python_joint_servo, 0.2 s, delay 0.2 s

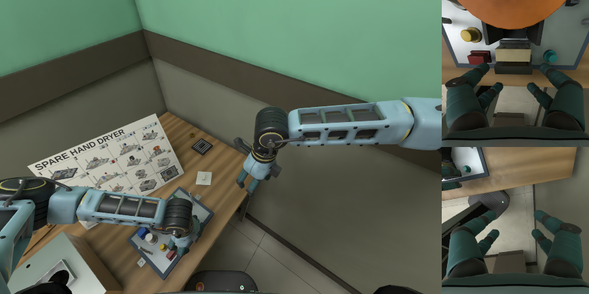R joints 100 38 -109 119 -89 76 -55, 384 -100 1070, 0 0 -100, 70 -71 0, 58, tips 18 -38 130, 19 37 131, -19 37 131, -19 -37 131. L joints 57 41 -107 122 -132 75 54, 264 110 879, -3 1 -100, 80 -59 -3, 78, tips 19 45 131, 19 -49 131, -19 -30 130, -19 29 130. Torso joints 847. Base. Camera 130 1 1541, 63 0 -77, 1 -100 0
right.servo_j([1.750, 0.665, -1.894, 2.083, -1.554, 1.320, -0.958])
right.gripper.move(0.058)
right.move_thumb(0.018, -0.038, 0.130)
right.move_index(0.019, 0.037, 0.131)
right.move_middle(-0.019, 0.037, 0.131)
right.move_ring(-0.019, -0.037, 0.131)
left.servo_j([0.988, 0.711, -1.863, 2.122, -2.302, 1.301, 0.951])
left.gripper.move(0.078)
left.move_thumb(0.019, 0.045, 0.131)
left.move_index(0.019, -0.049, 0.131)
left.move_middle(-0.019, -0.030, 0.130)
left.move_ring(-0.019, 0.029, 0.130)
torso.move(0.847)
base.move(0.000, 0.000, 0.000)

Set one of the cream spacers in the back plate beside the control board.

right.gripper.move(0.059)
right.move_index(0.019, 0.038, 0.131)
right.move_middle(-0.019, 0.038, 0.131)
right.move_ring(-0.019, -0.038, 0.131)
left.gripper.move(0.069)
left.move_thumb(0.019, 0.043, 0.131)
left.move_index(0.019, -0.043, 0.131)
left.move_middle(-0.019, -0.042, 0.131)
left.move_ring(-0.019, 0.042, 0.131)
